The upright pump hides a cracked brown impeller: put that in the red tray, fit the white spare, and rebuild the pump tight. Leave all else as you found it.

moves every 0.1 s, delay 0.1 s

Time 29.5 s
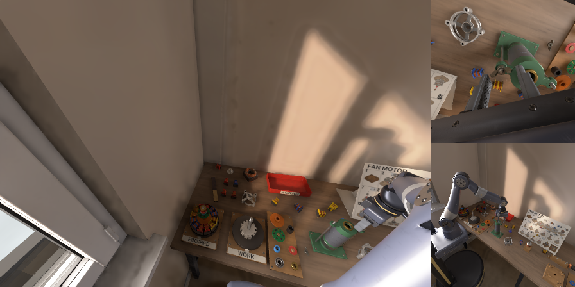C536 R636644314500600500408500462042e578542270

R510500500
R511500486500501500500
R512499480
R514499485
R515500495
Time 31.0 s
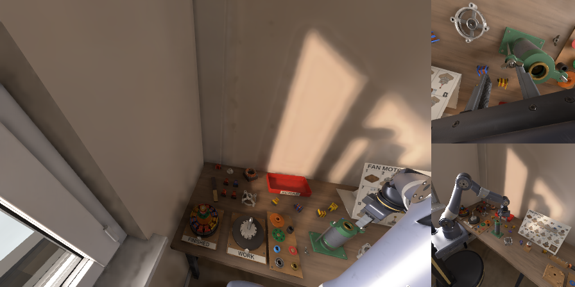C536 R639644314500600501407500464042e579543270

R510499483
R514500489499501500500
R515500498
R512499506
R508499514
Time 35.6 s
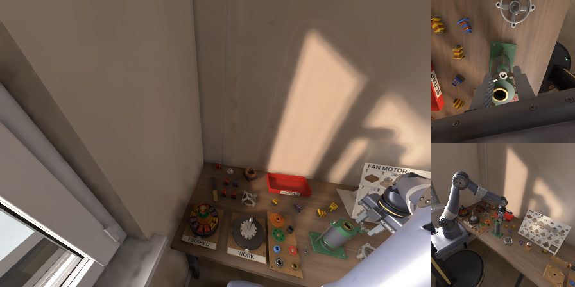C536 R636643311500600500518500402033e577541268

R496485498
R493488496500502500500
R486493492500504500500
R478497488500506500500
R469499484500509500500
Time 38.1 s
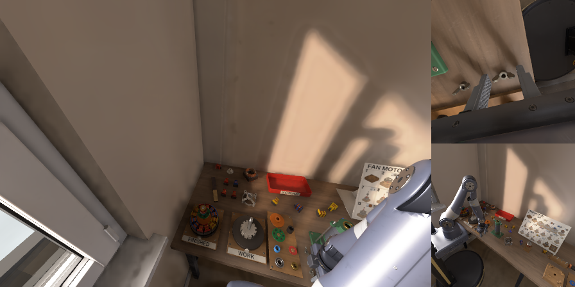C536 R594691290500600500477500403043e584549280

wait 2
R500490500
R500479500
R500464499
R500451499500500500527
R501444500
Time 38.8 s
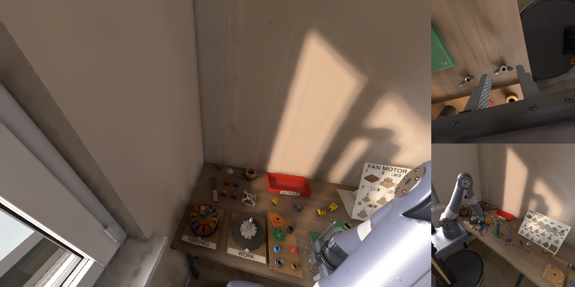C536 R594680290500600500477500403044e571539269

R503442503
R511442509
R520443516
R530450523
R536461529
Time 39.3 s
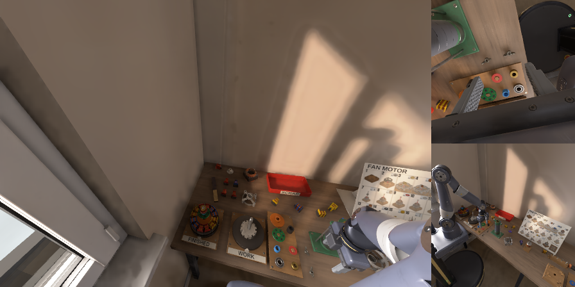C536 R601649295500600500477500403070e554533254

R539477531
R539491531
R537498528
R531501524
R520507516
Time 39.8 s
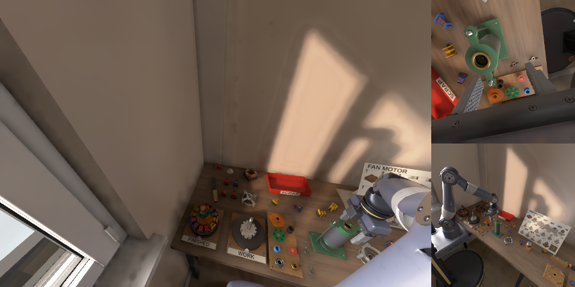C536 R621640310500600500477500403070e567537265

R511514508
R504522503
R501526500
R500520500
R500510500500500500460
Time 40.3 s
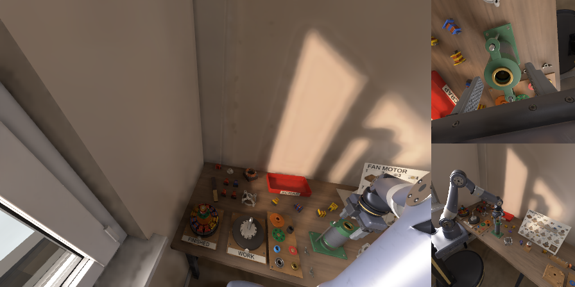C536 R625651314500600500477500403070e574541270

R499504499500500500460
R499501499500500500460
R500499499500500500460
R500499499500500500490
R500499499500500500490
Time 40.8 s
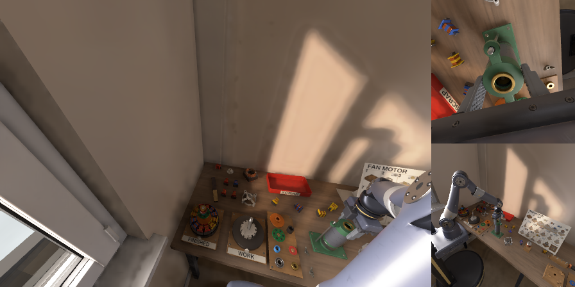C536 R625652314500600500477500403058e574541271

R500499500500500500490
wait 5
R499491499
R499482499
R500471499
R500466499
R499474498
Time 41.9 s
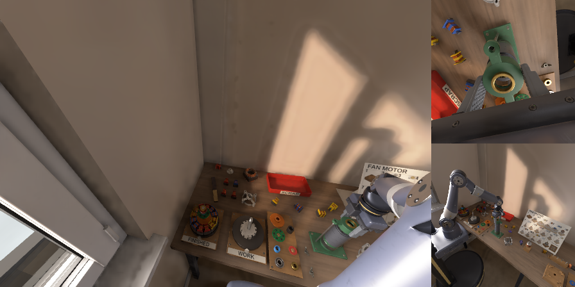C536 R625644314500600500477500403058e570538267

R499487496
R496499487
R493507475
R488521461
R486535453
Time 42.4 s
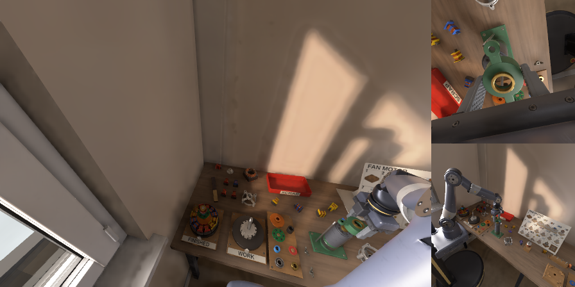C536 R623641306500600500477500403058e566536262

R486546455
R489552464
R493554478
R497553490
R499552497
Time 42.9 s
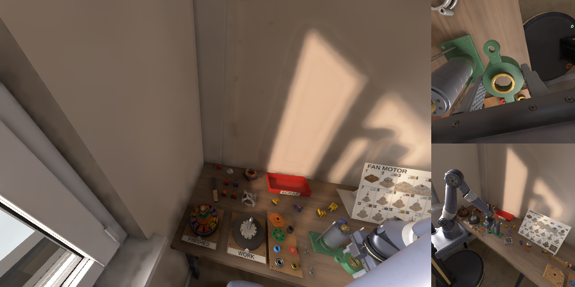C536 R617668288499600500477500403058e578541265

R500550499
R500538500
R500525500
R500514500
R500508500
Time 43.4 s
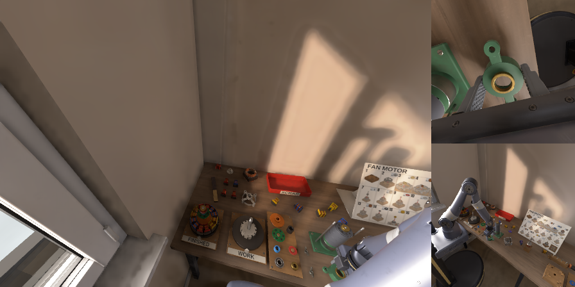C536 R617689287499600500477500403058e592551273

hold
hold
R499501499500500500512
hold
hold
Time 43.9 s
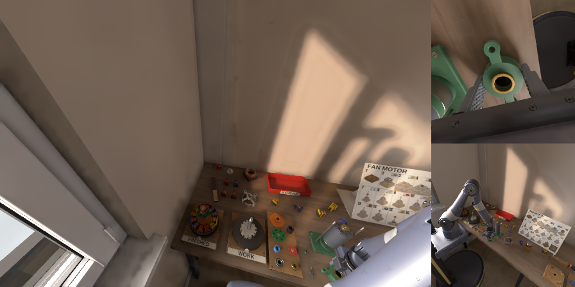C536 R617691288500600500477500403060e594552274

R500500500
hold
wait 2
R500490500
R500479500
R500463500500501500500
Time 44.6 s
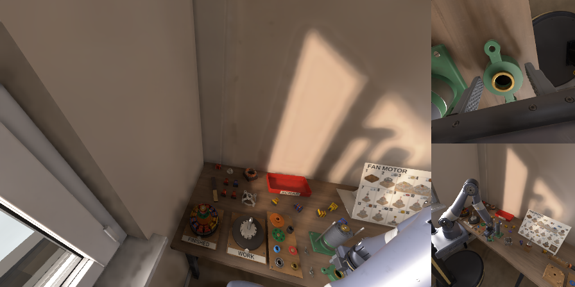C536 R617689288500600500477500403070e593551273

R500451501500505500465
R501444505500517500500
R502443510500529500500
R504441515500542500500
R505442518500551501500
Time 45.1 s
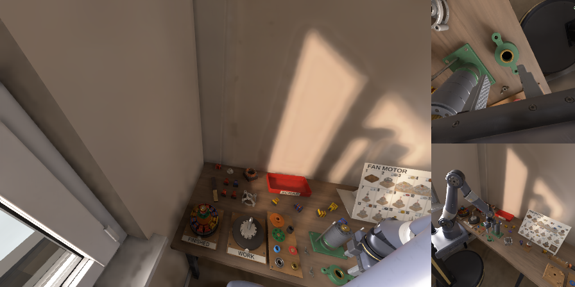C536 R618658292500600500440500420039e569537261

R506450520501556501500
R506461520501558501500
R506477520500557501500
R506490520500556500500
R506498520500556500500
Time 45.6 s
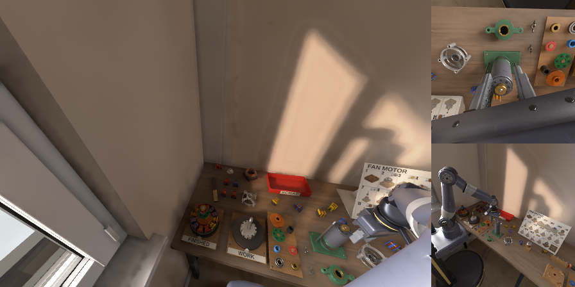C536 R621640302500600500401500512035e564535260

R506500520501557501500
R506500520501556501500
R506501518500553500500
R505507515500543500500
R503515510501531500500
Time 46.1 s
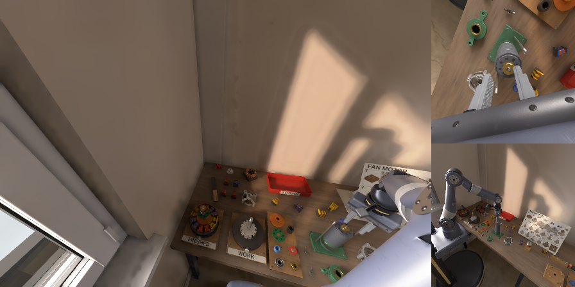C536 R625642312500600500454500589035e570538266

R501523505501518500500
R500526502500507500500
R500520500
R500510499500500500465
R500503499
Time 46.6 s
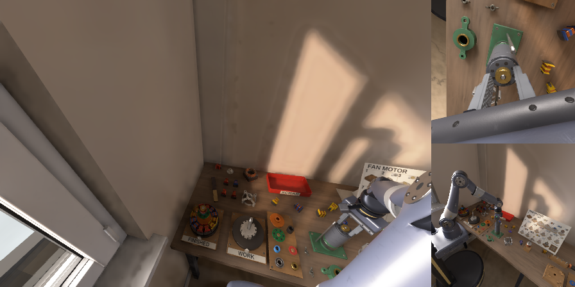C536 R625652314500600500469500595030e574541271

hold
hold
hold
hold
R500500499500477499500
R500500499500455499500
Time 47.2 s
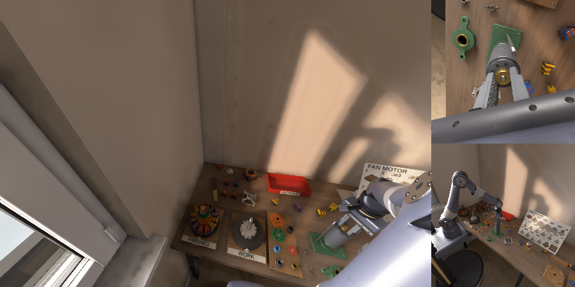C536 R625652314500600500466500594024e574541271

R500500499500447500500
R500500499500446500500
R500500500500446500500
R500500500500446500500
R500500500500446499500
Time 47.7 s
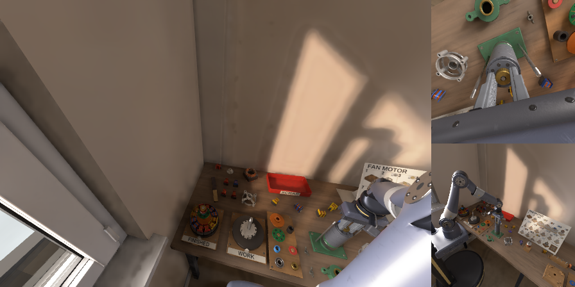C536 R625652314500600500401500513023e574541271

R500500500500445499500
R499500500499446500500
R499500500499447499500
R499500500500446499500
R499499500500446500500
